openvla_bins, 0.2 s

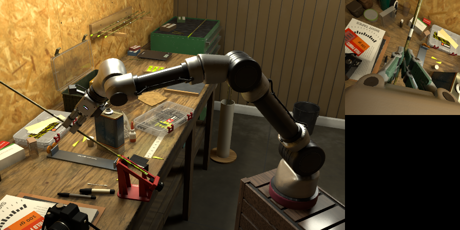R -336 33 1236, -64 63 45, 18 -45 88, 6. Camera 852, 2 -89 -46

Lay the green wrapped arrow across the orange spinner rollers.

143 119 131 123 139 113 0
